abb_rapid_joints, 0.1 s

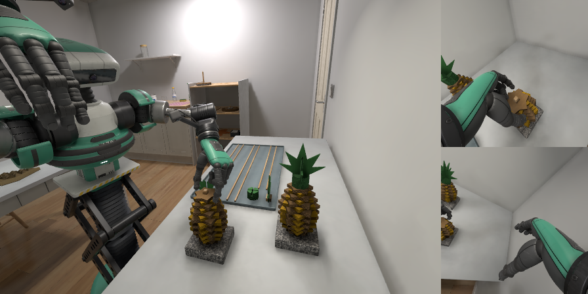R joints 120 48 -69 83 -101 99 -147, 548 -248 429, 0 0 -100, 100 0 0, 96, tips 15 -12 123, 21 106 124, 4 106 125, -13 107 122, -28 104 102. L joints 87 32 -72 90 73 -62 49, 585 -6 179, -12 -37 -92, -97 26 2, 44, tips 15 -6 124, 15 -87 125, 6 -44 73, -10 -41 63, -21 -39 58. Torso joints 252. Base. Camera 887 -351 468, -54 76 -35, 83 56 -7
T_ROB_R: MoveAbsJ [119.5,47.5,-69.3,83.4,-100.8,98.7,-146.7], vmax, fine, tool0;
T_ROB_R: g_MoveTo 96.0;
T_ROB_R: Set_thumb [15.0,-12.0,123.1];
T_ROB_R: Set_index [21.1,105.6,124.2];
T_ROB_R: Set_middle [4.0,106.3,125.3];
T_ROB_R: Set_ring [-12.5,106.7,121.6];
T_ROB_R: Set_little [-28.1,104.4,102.2];
T_ROB_L: MoveAbsJ [87.4,32.3,-72.2,89.6,72.7,-62.0,49.4], vmax, fine, tool0;
T_ROB_L: g_MoveTo 44.4;
T_ROB_L: Set_thumb [14.6,-5.9,124.2];
T_ROB_L: Set_index [14.5,-86.9,125.2];
T_ROB_L: Set_middle [6.3,-43.7,73.1];
T_ROB_L: Set_ring [-9.7,-40.8,63.2];
T_ROB_L: Set_little [-21.4,-38.5,57.6];
Set_torso [251.7];
Set_base [0.0,0.0,0.0];

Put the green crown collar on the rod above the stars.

T_ROB_R: Set_thumb [14.9,-12.0,123.1];
T_ROB_L: MoveAbsJ [87.4,32.4,-72.1,89.6,72.8,-62.1,49.3], vmax, fine, tool0;
T_ROB_L: g_MoveTo 44.9;
T_ROB_L: Set_thumb [14.5,-6.0,124.2];
T_ROB_L: Set_index [14.6,-87.1,125.2];
T_ROB_L: Set_middle [6.3,-43.6,74.4];
T_ROB_L: Set_ring [-9.7,-41.2,65.5];
T_ROB_L: Set_little [-21.3,-39.0,59.2];
Set_base [0.0,0.1,0.0];
